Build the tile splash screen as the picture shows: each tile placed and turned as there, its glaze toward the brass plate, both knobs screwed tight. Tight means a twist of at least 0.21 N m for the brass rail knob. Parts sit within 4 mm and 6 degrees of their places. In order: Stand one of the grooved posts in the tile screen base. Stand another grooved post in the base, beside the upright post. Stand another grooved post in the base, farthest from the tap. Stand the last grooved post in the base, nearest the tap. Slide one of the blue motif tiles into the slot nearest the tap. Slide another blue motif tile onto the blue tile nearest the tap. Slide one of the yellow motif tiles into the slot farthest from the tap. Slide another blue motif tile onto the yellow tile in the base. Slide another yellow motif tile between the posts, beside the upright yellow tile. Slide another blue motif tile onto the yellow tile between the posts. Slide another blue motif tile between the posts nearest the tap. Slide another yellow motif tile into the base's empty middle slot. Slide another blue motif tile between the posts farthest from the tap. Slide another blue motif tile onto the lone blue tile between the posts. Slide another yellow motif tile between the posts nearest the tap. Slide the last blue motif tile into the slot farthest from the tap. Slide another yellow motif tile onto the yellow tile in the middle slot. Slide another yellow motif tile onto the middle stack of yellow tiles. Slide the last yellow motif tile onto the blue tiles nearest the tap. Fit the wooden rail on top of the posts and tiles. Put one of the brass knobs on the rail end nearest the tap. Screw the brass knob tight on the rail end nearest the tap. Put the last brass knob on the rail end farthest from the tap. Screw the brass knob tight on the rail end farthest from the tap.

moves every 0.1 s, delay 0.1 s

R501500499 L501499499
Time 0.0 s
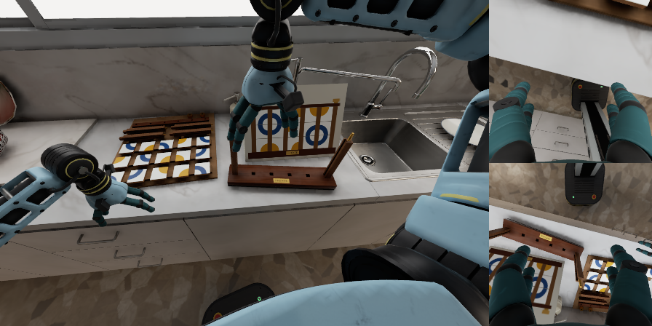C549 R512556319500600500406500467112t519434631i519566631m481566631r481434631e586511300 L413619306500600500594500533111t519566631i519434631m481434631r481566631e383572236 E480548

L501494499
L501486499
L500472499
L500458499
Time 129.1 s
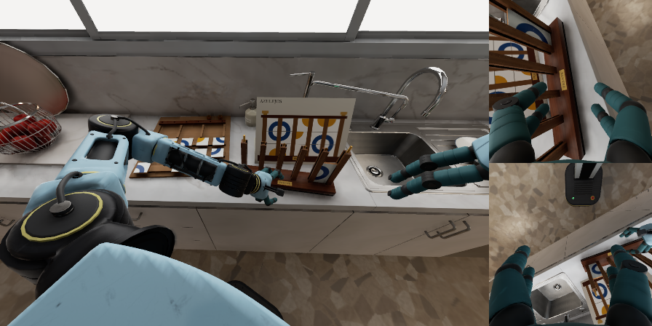C549 R579556278500600500415500553112t519434631i519566631m481566631r481434631e610511208 L525626331556575535470558424067t518542631i519458631m481459631r481541631e422562323 E532549

L411502530475489504500
L413500536477489501500
L414499541479489499500
L417498546481489496500
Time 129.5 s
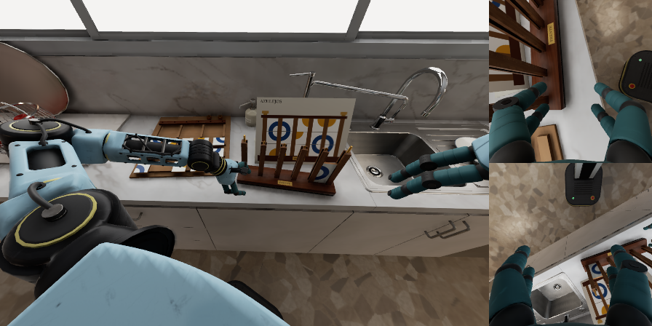C549 R579556278500600500415500553112t519434631i519566631m481566631r481434631e610511208 L497628339549586518477533408067t518542631i519458631m481459631r481541631e401555307 E532549

L419498550483488494500e486497475
L423498553485488492500e494501486
L430499553488488490500
L440501550490490490500
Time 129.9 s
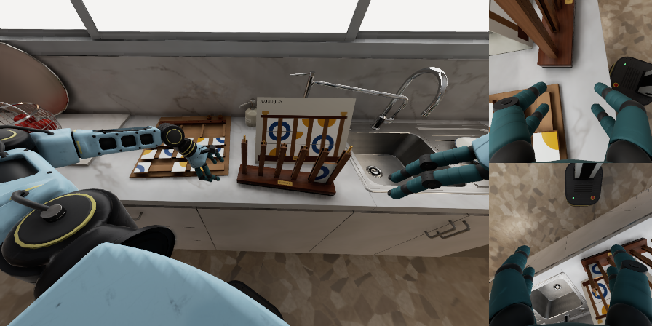C549 R579556278500600500415500553112t519434631i519566631m481566631r481434631e610511208 L471628354551586507490514401067t518542631i519458631m481459631r481541631e395553298 E532549

L452504543492491491500
L466508533493493493500
L479510522495495495500
L489509512
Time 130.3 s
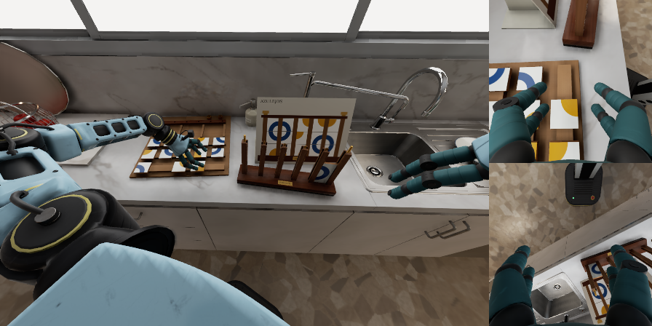C549 R579556278500600500415500553112t519434631i519566631m481566631r481434631e610511208 L455629369560580503500503400067t518542631i519458631m481459631r481541631e397555301 E532549

L496505505499498499500
hold
hold
L500499498
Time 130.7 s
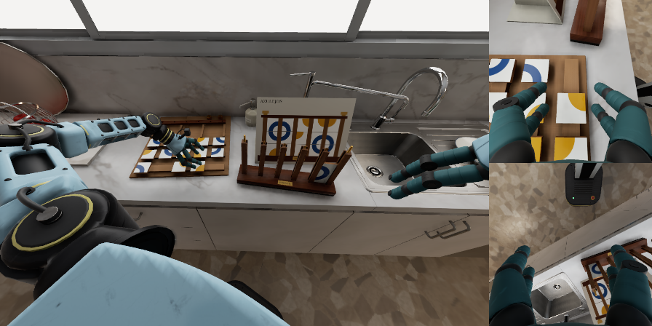C549 R579556278500600500415500553112t519434631i519566631m481566631r481434631e610511208 L452631372562579502503500400067t518542631i519458631m481459631r481541631e399555304 E532549

hold
L501505498
L501513499
L501521499499500501500
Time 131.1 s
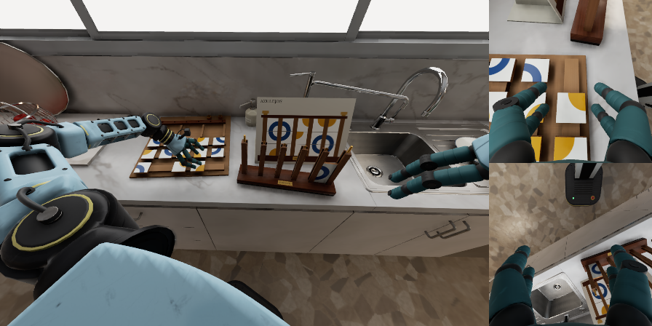C549 R579556278500600500415500553112t519434631i519566631m481566631r481434631e610511208 L452631372562579502503500400067t518542631i519458631m481459631r481541631e399555304 E532549

L501525499
L501524499
L501520498
L500514498
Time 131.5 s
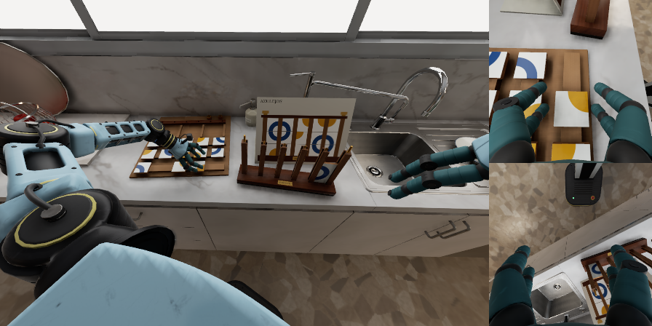C549 R579556278500600500415500553112t519434631i519566631m481566631r481434631e610511208 L452639372561579501503499400067t518542631i519458631m481459631r481541631e401556307 E532549

hold
hold
hold
hold
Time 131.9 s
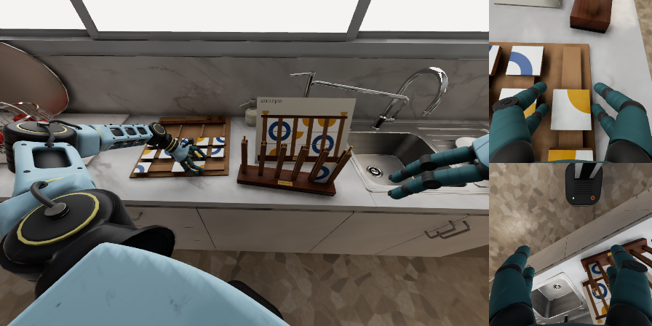C549 R579556278500600500415500553112t519434631i519566631m481566631r481434631e610511208 L452642372561579501503499400067t518542631i519458631m481459631r481541631e403557308 E532549

hold
hold
L502499498
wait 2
L501498499
hold
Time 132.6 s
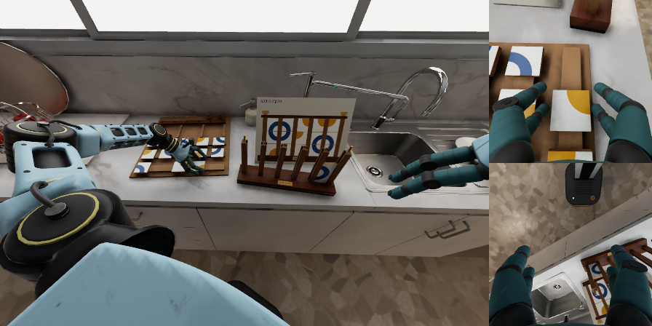C549 R579556278500600500415500553112t519434631i519566631m481566631r481434631e610511208 L452642372561579502503499400067t518542631i519458631m481459631r481541631e403557309 E532549

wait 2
Lt500495500i500505500m500505500r500496500
hold
Lt500495500i500505500m500505500r500496500
Lt500495500i500505500m500505500r500495500
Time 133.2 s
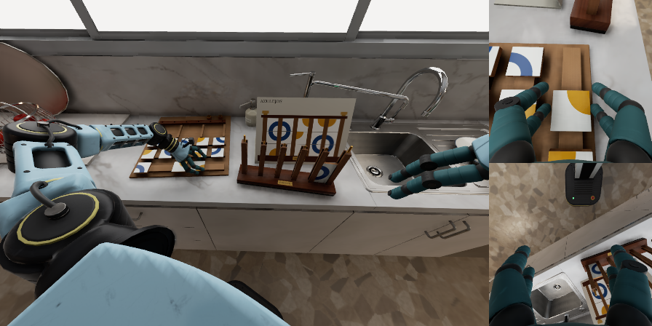C549 R579556278500600500415500553112t519434631i519566631m481566631r481434631e610511208 L452642372561579502503499400059t518538631i519462631m481462631r481538631e403557309 E532549

Lt500499500i500502500m500502500r500499500
Lt500492499i500514498m500514498r500486498
Lt500483496i500526493m500528493r500472493
Lt500480494i500531490m500534490r500466490
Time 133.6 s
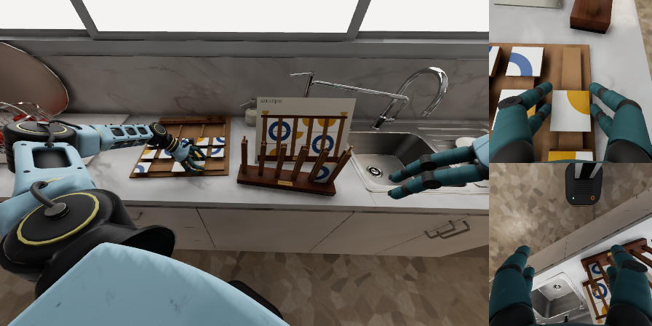C549 R579556278500600500415500553112t519434631i519566631m481566631r481434631e610511208 L452642372561579502503499400045t518532631i519470630m481465631r481536631e403557308 E532549

Lt500506501i500492502m500501501r500497500
Lt500513503
Lm500502500r500497500
Lm500504500r500496500
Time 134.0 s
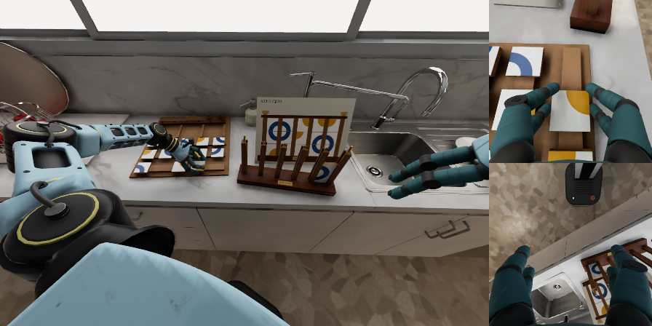C549 R579556278500600500415500553112t519434631i519566631m481566631r481434631e610511208 L452642372561579502503499400035t518529630i519477630m481463631r481536631e403557308 E532549

L501498499i500496500m500505500r500495500
L500493499
L500486498m500506499r500494499
L500477498r500493499
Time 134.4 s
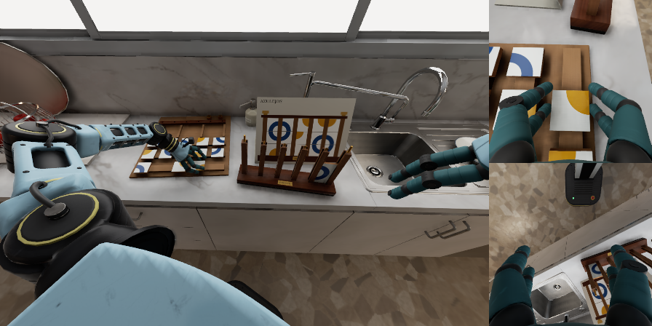C549 R579556278500600500415500553112t519434631i519566631m481566631r481434631e610511208 L452641372561579502504499400050t518533631i519467631m481463632r481536631e402557308 E532549

L501472498m500507499
L500470498r500493499
L501472499m500508499r500492499
L500481499
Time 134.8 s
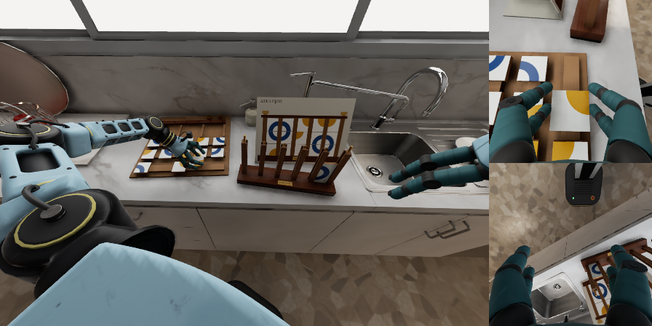C549 R579556278500600500415500553112t519434631i519566631m481566631r481434631e610511208 L452633372561579502504500400050t518533631i519467631m481464631r481536631e400556305 E532549

Lm500509499r500491499
hold
Lm500510499
L501498498r500490499
Lm500511499
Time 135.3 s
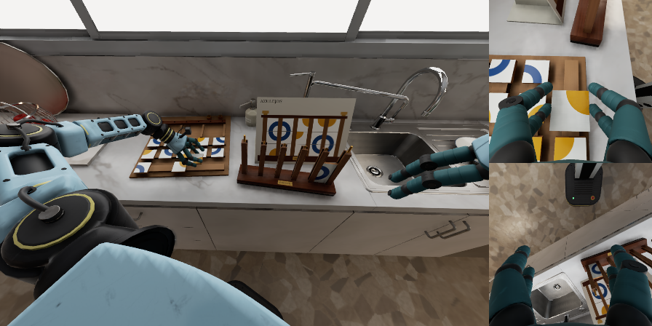C549 R579556278500600500415500553112t519434631i519566631m481566631r481434631e610511208 L452630372561579502503499400050t518533631i519467631m481464631r481536631e399555304 E532549

Lr500489499
Lm500512499
Lm500512498
Lr500488498
Lm500513498 B500501500
Lr500487498 B501503500
Lm500513498 B501505500
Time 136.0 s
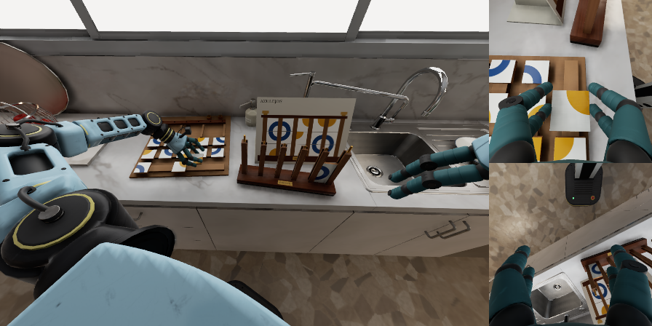C549 R579556278500600500415500553112t519434631i519566631m481566631r481434631e610511208 L452630372561579502503499400050t518533631i519467631m481465631r481536631e399555304 E532549

Lm500514498r500486498 B501506500
B501507500
Lr500485498 B502508500
Lm500515498 B502509500
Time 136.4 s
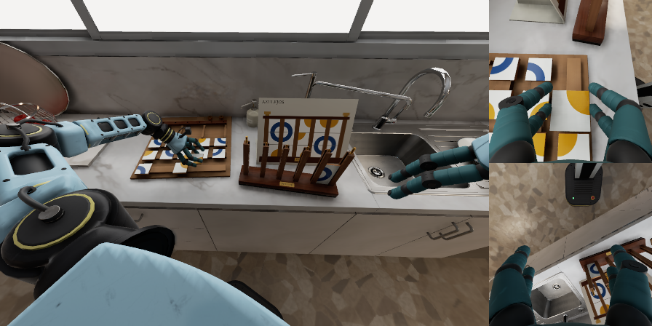C549 R579556278500600500415500553112t519434631i519566631m481566631r481434631e610511208 L452630372561579502503499400050t518533631i519467631m481465631r481536631e399555304 E532549

B502510500
Lr500484498 B502510500
Lm500516497 B502511500
Lr500483497 B502511500
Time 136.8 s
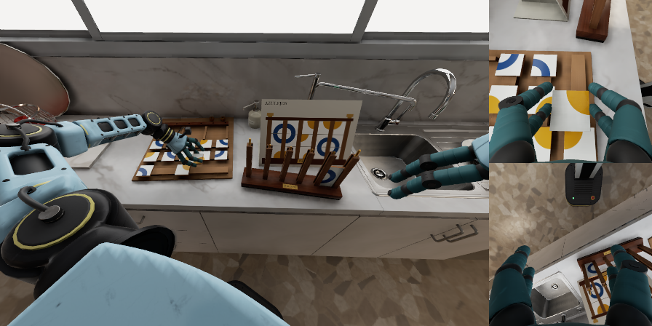C549 R579556278500600500415500553112t519434631i519566631m481566631r481434631e610511208 L452630372561579502503499400050t518533631i519467631m481465631r481536631e399555303 E532549

B502511500
Lm500517497 B502510500
Lr500482497 B502509500
B501508500
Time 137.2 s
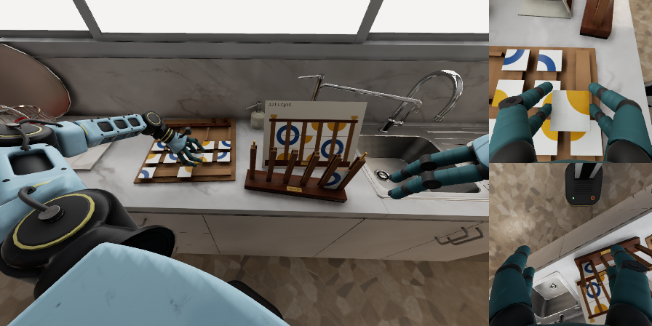C549 R579556278500600500415500553112t519434631i519566631m481566631r481434631e610511208 L453630372561579502503499400050t518533631i519467631m481465631r481536631e399555303 E532549

Lm500518497 B501507500
Lr500481497 B501506500
B501505500
Lm500519497
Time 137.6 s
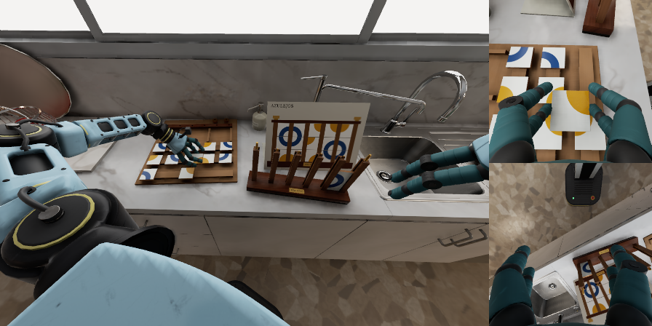C549 R579556278500600500415500553112t519434631i519566631m481566631r481434631e610511208 L453630372561579502503499400050t518533631i519467631m481465631r481536631e399555304 E532549

Lr500480496 B501502500
hold
B500502500
Lm500520496r500479496 B500503500
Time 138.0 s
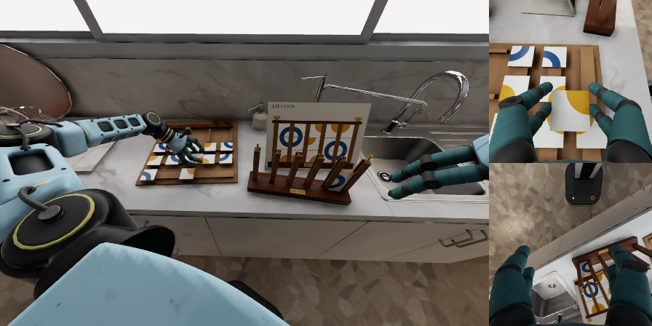C549 R579556278500600500415500553112t519434631i519566631m481566631r481434631e610511208 L453630372561579502503499400050t518533631i519467631m481465631r481535631e399555304 E532549

B501505500
Lm500521496 B502506500
Lr500478496 B502508500
B502509500
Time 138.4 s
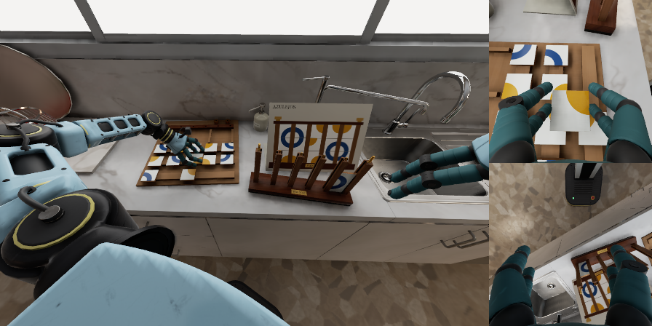C549 R579556278500600500415500553112t519434631i519566631m481566631r481434631e610511208 L452630372561579502503499400050t518533631i519467631m481465631r481535631e399555304 E532549

Lm500522496r500478495 B502510500
B502510500
B502510500
Lm500523495r500477495 B502510500
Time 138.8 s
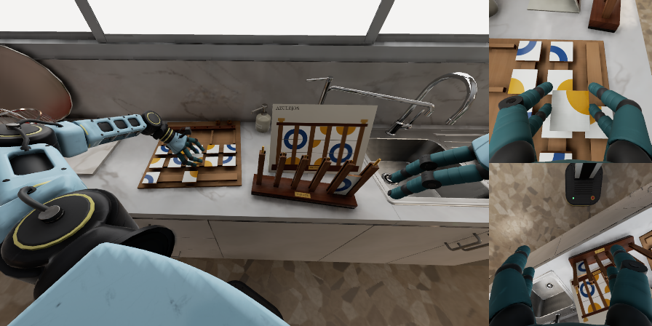C549 R579556278500600500415500553112t519434631i519566631m481566631r481434631e610511208 L452630372561579502503499400050t518533631i519467631m481465631r481535631e399555303 E532549

B502511500
B501510500
Lm500524495 B501509500
Lr500476495 B502508500
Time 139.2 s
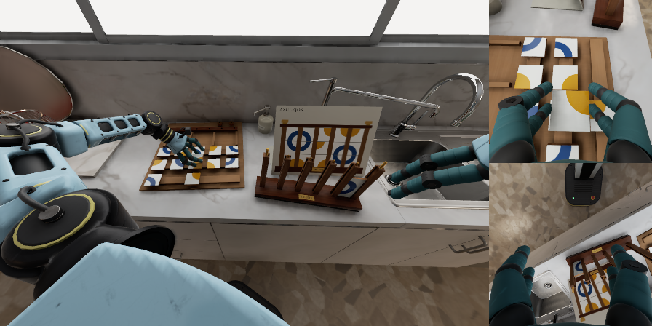C549 R579556278500600500415500553112t519434631i519566631m481566631r481434631e610511208 L453630372561579502503499400050t518533631i519467631m481465631r481535631e399555303 E532549

B502507500
Lm500525495 B501506500
Lr500476494
Lr500475494 B500502500
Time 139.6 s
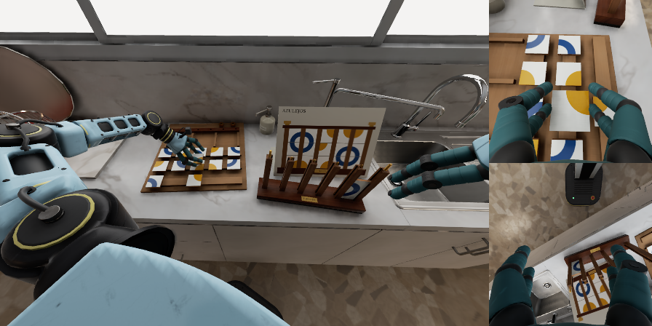C549 R579556278500600500415500553112t519434631i519566631m481566631r481434631e610511208 L453630372561579502503499400050t518533631i519467631m481465631r481535631e399555303 E532549

Lm500526494
B501502500
B501503500
Lr500474494 B501505500
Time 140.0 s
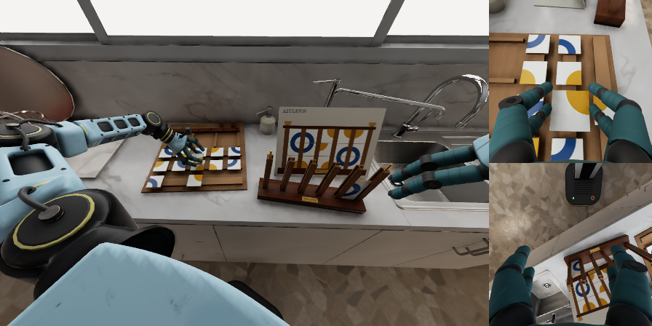C549 R579556278500600500415500553112t519434631i519566631m481566631r481434631e610511208 L452630372561579502503500400050t518533631i519467631m481465631r481535631e399555304 E532549

Lm500527494 B501506500
B501507500
B502508500
Lm500528493r500473493 B502509500
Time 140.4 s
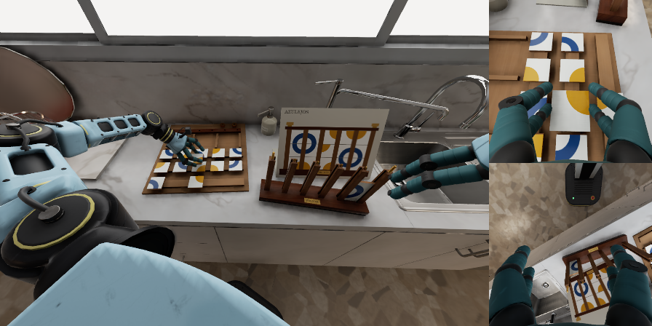C549 R579556278500600500415500553112t519434631i519566631m481566631r481434631e610511208 L452630372561579502503499400050t518533631i519467631m481465631r481535631e399555303 E532549

B502510500
B502511500
B502511500
Lm500529493r500472493 B502510500
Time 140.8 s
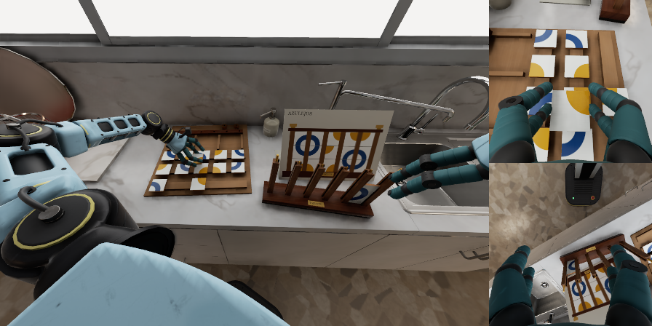C549 R579556278500600500415500553112t519434631i519566631m481566631r481434631e610511208 L452630372561579502503499400050t518533631i519467631m481465631r481535631e399555304 E532549

B502510500
B502510500
Lm500529492 B502509500
Lr500471492 B501507500
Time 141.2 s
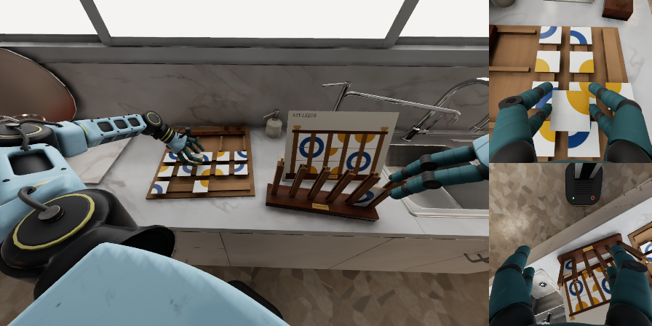C549 R579556278500600500415500553112t519434631i519566631m481566631r481434631e610511208 L453630372561579502503499400050t518533631i519467631m481465631r481535631e399555304 E532549

Lm500530492 B501506500
B501505500
B501504500
Lr500470492
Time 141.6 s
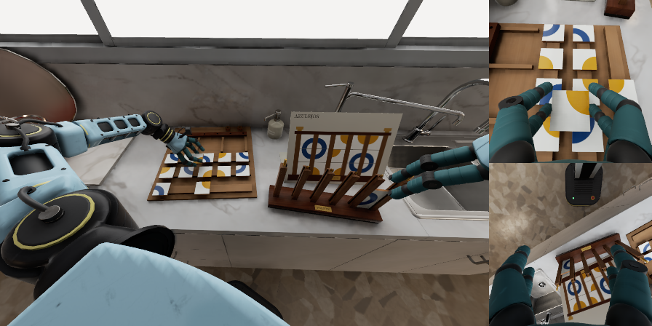C549 R579556278500600500415500553112t519434631i519566631m481566631r481434631e610511208 L453630372561579502503499400050t518533631i519467631m481465631r481535631e399555304 E532549

Lm500531491
B500502500
B501505500
B502508500
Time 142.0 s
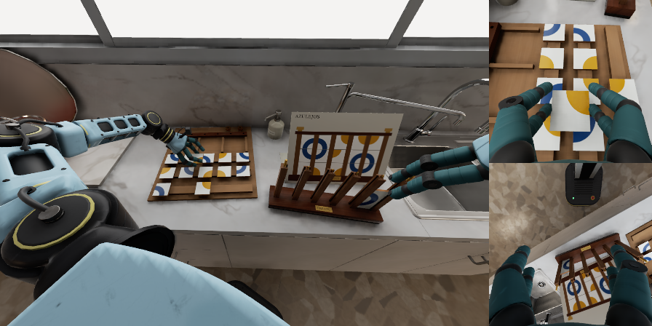C549 R579556278500600500415500553112t519434631i519566631m481566631r481434631e610511208 L452630372561579502503500400050t518533631i519467631m481465631r481535631e399555304 E532549

Lm500532491r500469491 B502509500
B502510500
B502510500
B502509500
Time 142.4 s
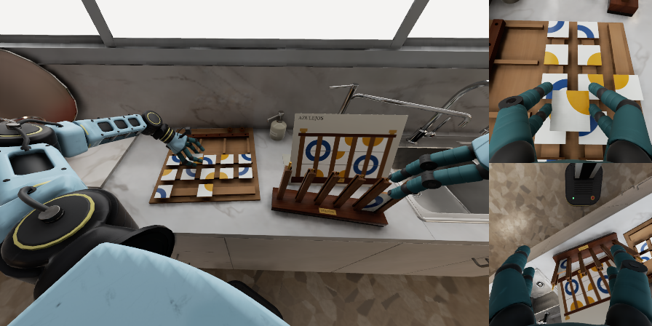C549 R579556278500600500415500553112t519434631i519566631m481566631r481434631e610511208 L453630372561579502503499400050t518533631i519467631m481465631r481535631e399555303 E532549

Lr500468491 B501507500
Lm500533490 B501505500
hold
hold
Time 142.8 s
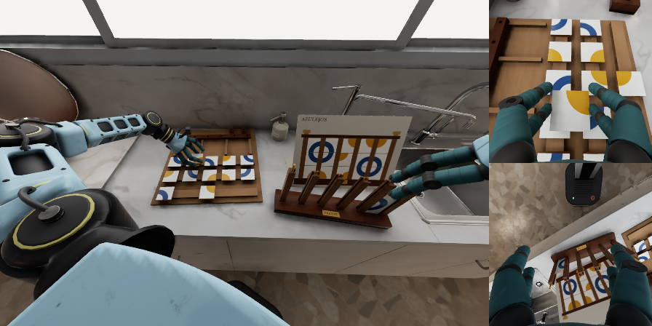C549 R579556278500600500415500553112t519434631i519566631m481566631r481434631e610511208 L453630372561579502503499400050t518533631i519467631m481465631r481535631e399555304 E532549

Lr500467490
hold
Lm500534490
hold
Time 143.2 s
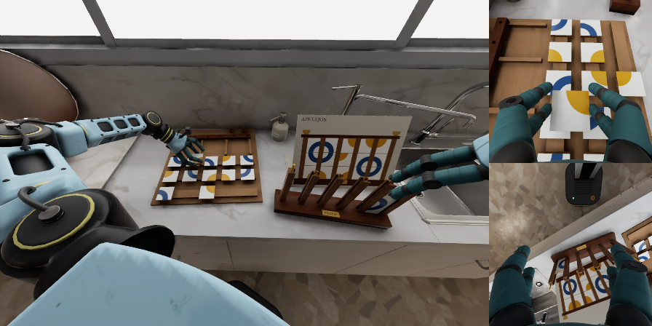C549 R579556278500600500415500553112t519434631i519566631m481566631r481434631e610511208 L452630372561579502503499400050t518533631i519467631m481465631r481535631e399555304 E532549

Lm500534489
Lr500466490
hold
Lm500535489r500466489
hold
Lr500465489
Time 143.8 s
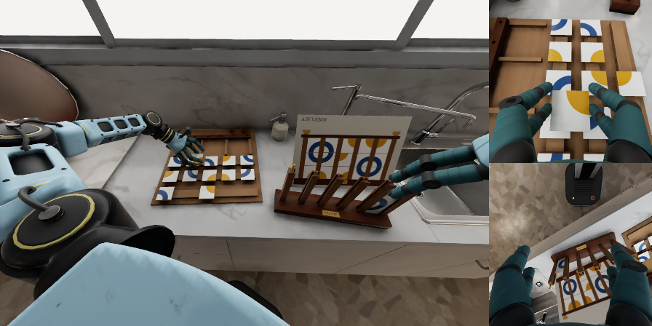C549 R579556278500600500415500553112t519434631i519566631m481566631r481434631e610511208 L452630372561579502503499400050t518533631i519467631m481465631r481535631e399555304 E532549

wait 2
L511493495503500500500m500536488
L523485491506500501500
L538475488510501501500r500464488
L549467486512501502500
L561459485515501502500
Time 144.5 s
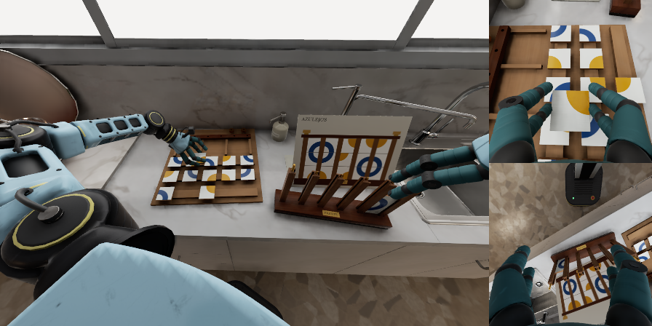C549 R579556278500600500415500553112t519434631i519566631m481566631r481434631e610511208 L458627370560580505503504400050t518533631i519467631m481465631r481535631e397554301 E532549

L569453485517501503500
L574450484519501502500m500537488
L577448483520502502500r500463488
L578449480521502501500
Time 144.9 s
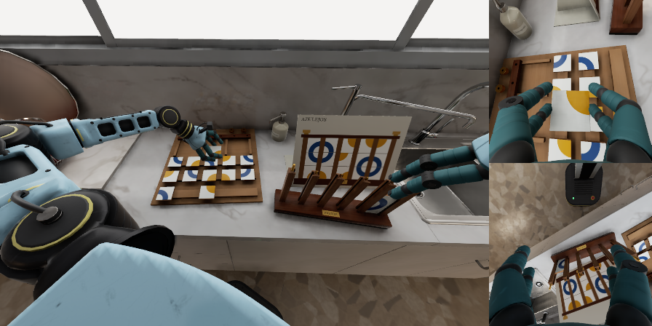C549 R579556278500600500415500553112t519434631i519566631m481566631r481434631e610511208 L478614367557580518502521402050t518533631i519467631m481465631r481535631e396553301 E532549

L578449479522503501500m500537487
L577450477523503501500r500463487
Re500500500 L577451475524504501500e538495541
L577453471525504501500m500538487r500462487
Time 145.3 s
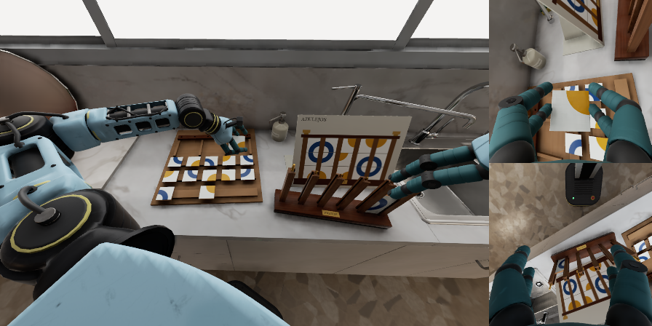C549 R579556278500600500415500553112t519434631i519566631m481566631r481434631e610511208 L502598361556575535498543410050t518533631i519467631m481465631r481535631e402553309 E532549

L577455468527505501500
L576458463529506500500
L575462458531507500500e575490539
L572468450534508499500
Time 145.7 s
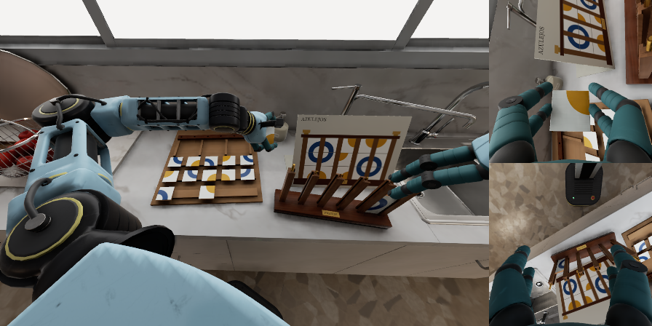C549 R579556278500600500415500553112t519434631i519566631m481566631r481434631e610511208 L523586354557566549493563423050t518533631i519467631m481465631r481535631e418551322 E532549

L566476441537509498500
L554491431540510497500r500461487e584505518
L538506425541510496500e582513510
Re500500502 L518523429537510495500m500539487e567521502
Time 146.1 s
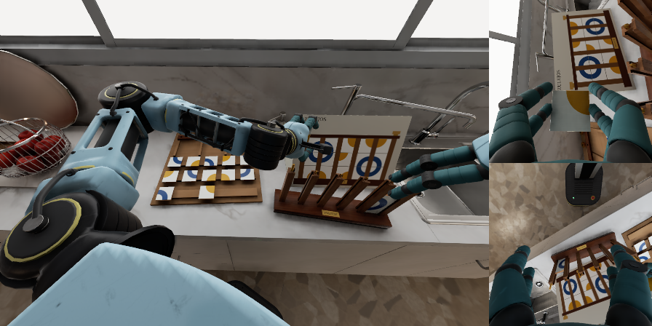C549 R579556278500600500415500553112t519434631i519566631m481566631r481434631e609511208 L546576339562545565487587452050t518533631i519467631m481465631r481535631e444549332 E532549

L500533441531509495500e549525498
L491536463523507496500r500461486e527525497
L489533485516505497500e510518498
L493526504510503498500m500539486
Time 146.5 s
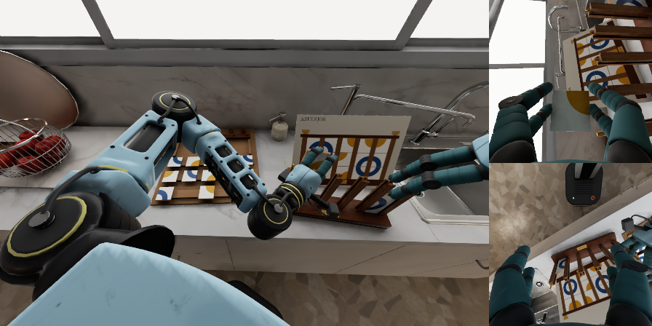C549 R579556278500600500415500553112t519434631i519566631m481566631r481434631e609511208 L551583317571512570489599493050t518533631i519467631m481466631r481535631e462556332 E532549

L497519514r500460486
L499511513
hold
hold
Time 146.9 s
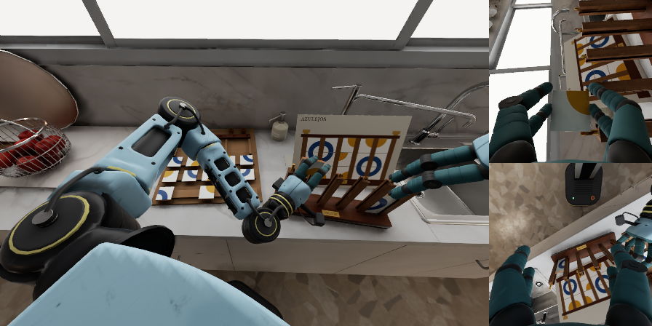C549 R579556278500600500415500553112t519434631i519566631m481566631r481434631e609511208 L550590319573505568491600502050t518533631i519467631m481466631r481535631e461559332 E532549

L499500500
hold
Lm500540486
hold
hold
